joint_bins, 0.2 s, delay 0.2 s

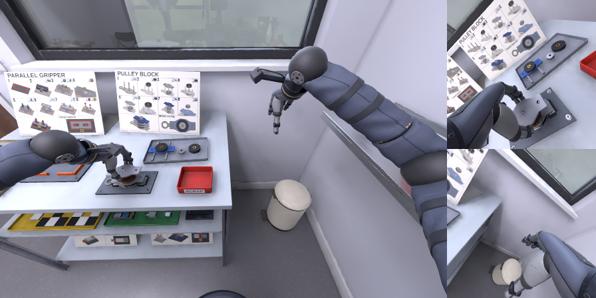R joints 87 28 -63 92 -124 96 -126, 619 -112 203, 0 0 -100, 100 0 0, 96, tips 15 -12 123, 21 106 124, 4 106 125, -13 107 122, -28 104 102. L joints 86 90 -86 126 62 -64 50, 457 389 74, 0 0 -100, -99 -13 0, 53, tips 15 -12 125, 23 -80 126, 6 -80 126, -10 -40 61, -21 -39 55. Torso joints 631. Base. Camera 134 9 490, 74 8 -66, 11 -99 0

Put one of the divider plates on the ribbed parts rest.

128 128 128 128 128 128 128 255 128 128 128 128 128 128 128 128 128 128 128 128 128 128 128 128 128 129 128 129 127 128 100 128 128 128 128 128 128 128 128 128 128 127 127 128 127 127 128 128 128 128
